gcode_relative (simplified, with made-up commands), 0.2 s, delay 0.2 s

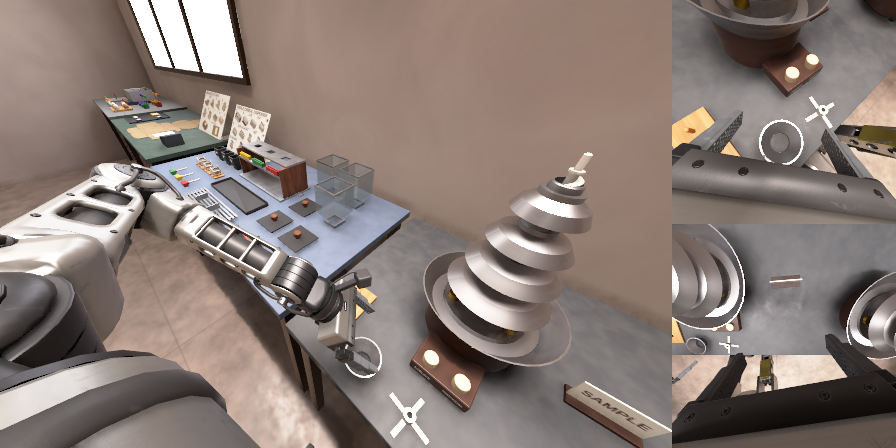R 387 -309 362, 0 0 -100, 0 -100 0, 110. L 337 103 117, 28 -59 -76, -90 -43 0, 110. Base. Head 31 38. Camera 114 45 574, 67 41 -61, 52 -85 0

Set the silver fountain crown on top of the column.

T2 G91 G1 X-1.9 Y0.4 Z-6.8 A0.0 B0.0 C-0.3 S110.0
